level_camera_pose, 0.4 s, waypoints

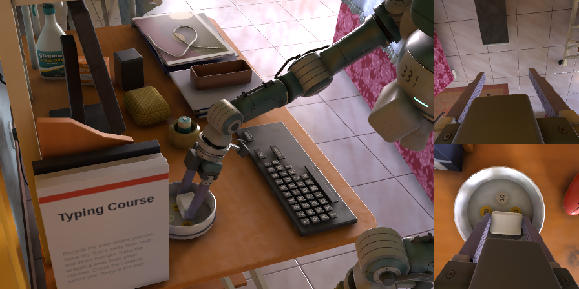R -26 837 867, -32 94 -12, -34 0 94, 56. L 236 749 455, 0 100 0, -34 0 94, 80. Camera 870, 3 61 79, 100 -5 0
R494709467468594488466500594056 L559687364500600500466500594080

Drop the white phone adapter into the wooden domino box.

R494709467468594488466500594044
